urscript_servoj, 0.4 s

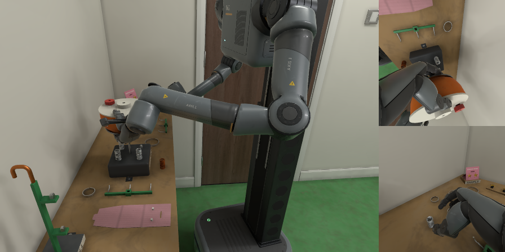R joints -23 28 -26 102 -41 -48 137, 457 -294 78, 59 24 -77, 38 -93 0, 25, tips 17 18 124, 26 75 125, 6 44 75, -13 40 66. L joints 11 38 -26 106 82 -54 131, 555 61 229, 32 -94 10, 2 11 99, 69, tips 17 -15 123, 28 -100 124, 6 -101 124, -18 -102 121. Torso joints 802. Base. Camera 505 837 579, -22 -87 -44, -97 25 0
servoj([-0.3962, 0.4897, -0.4606, 1.7825, -0.7194, -0.8306, 2.3973]) # right
rq_move(188) # right
set_thumb([0.017, 0.018, 0.124]) # right
set_index([0.026, 0.075, 0.125]) # right
set_middle([0.006, 0.044, 0.075]) # right
set_ring([-0.013, 0.040, 0.066]) # right
servoj([0.2000, 0.6582, -0.4476, 1.8439, 1.4326, -0.9455, 2.2875]) # left
rq_move(72) # left
set_thumb([0.017, -0.015, 0.123]) # left
set_index([0.028, -0.100, 0.124]) # left
set_middle([0.006, -0.101, 0.124]) # left
set_ring([-0.018, -0.102, 0.121]) # left
set_torso([0.802])
set_base([0.000, 0.000, 0.0000])

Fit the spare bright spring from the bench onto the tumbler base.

servoj([-0.2950, 0.4312, -0.4730, 1.5942, -0.7711, -0.7735, 2.4618]) # right
rq_move(207) # right
set_thumb([0.017, 0.024, 0.123]) # right
set_index([0.026, 0.068, 0.124]) # right
set_middle([0.006, 0.044, 0.074]) # right
servoj([0.1971, 0.6573, -0.4431, 1.8454, 1.4428, -0.9457, 2.2852]) # left
rq_move(111) # left
set_thumb([0.023, -0.057, 0.109]) # left
set_index([0.026, -0.071, 0.125]) # left
set_middle([0.005, -0.084, 0.124]) # left
set_ring([-0.019, -0.094, 0.122]) # left
set_base([0.000, 0.000, 0.0002])
